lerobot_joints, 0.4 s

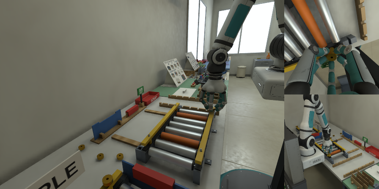R joints -25 13 145 0 22 -167, 337 133 107, 0 0 -100, -98 -21 0, 32, tips 0 -23 146, 23 -7 146, 15 20 146, -14 19 147, -23 -7 146. Torso joints 717. Base. Camera 294 873 421, 50 -81 -31, -86 -50 -8
{"j1.pos": -25.4, "j2.pos": 13.1, "j3.pos": 144.9, "j4.pos": 0.2, "j5.pos": 22.0, "j6.pos": -167.2, "grip.pos": 20, "thumb_x.pos": 0.0, "thumb_y.pos": -23.5, "thumb_z.pos": 146.5, "index_x.pos": 22.7, "index_y.pos": -7.4, "index_z.pos": 146.2, "middle_x.pos": 14.6, "middle_y.pos": 19.5, "middle_z.pos": 146.1, "ring_x.pos": -14.2, "ring_y.pos": 19.4, "ring_z.pos": 146.7, "little_x.pos": -22.6, "little_y.pos": -7.4, "little_z.pos": 146.1, "t1.pos": 716.6, "forward.pos": 0.0, "left.pos": 0.0, "turn_left.pos": 0.0}

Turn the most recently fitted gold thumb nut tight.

{"j1.pos": -25.1, "j2.pos": 13.0, "j3.pos": 145.1, "j4.pos": 0.5, "j5.pos": 21.5, "j6.pos": -147.8, "grip.pos": 6, "thumb_x.pos": 0.0, "thumb_y.pos": -15.3, "thumb_z.pos": 146.5, "index_x.pos": 19.1, "index_y.pos": -6.0, "index_z.pos": 146.4, "middle_x.pos": 10.9, "middle_y.pos": 15.5, "middle_z.pos": 146.1, "ring_x.pos": -9.4, "ring_y.pos": 12.5, "ring_z.pos": 146.3, "little_x.pos": -16.2, "little_y.pos": -5.7, "little_z.pos": 146.2, "t1.pos": 716.6, "forward.pos": -0.1, "left.pos": -0.1, "turn_left.pos": 0.0}
